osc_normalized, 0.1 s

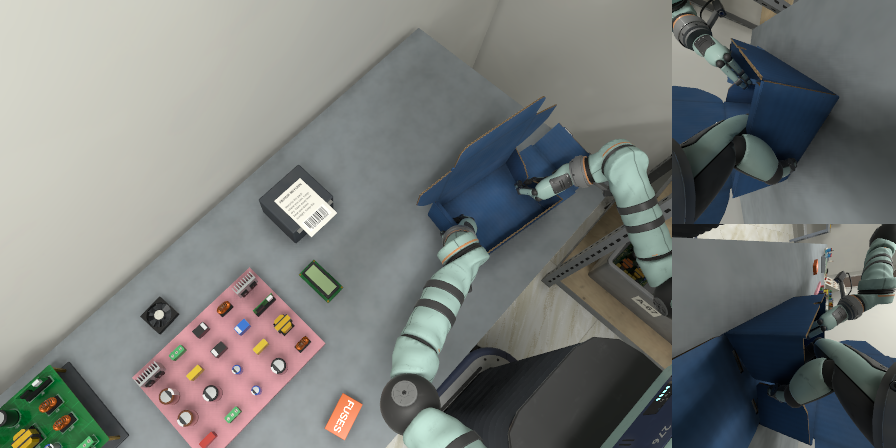R 449 -319 38, 60 -7 -80, 11 99 -1, 4, tips 13 28 104, 17 44 106, 4 46 105. L 495 -117 22, 47 9 -88, 4 99 12, 6, tips 12 -33 102, 17 -51 104, 3 -52 104. Base. Camera 393 304 1096, 25 -23 -94, -69 -73 0

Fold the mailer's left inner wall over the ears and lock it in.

[-0.037, 0.015, 0.108, 0.000, 0.000, 0.000, 0.29, 0.000, -0.044, -0.001, 0.000, 0.036, 0.002, 0.000, 0.033, 0.000, -0.002, 0.000, 0.001, 0.000, 0.000, 0.000, 1.00, 0.000, 0.000, 0.000, 0.000, 0.000, 0.000, 0.000, 0.000, 0.000, 0.000, 0.000, 0.000]
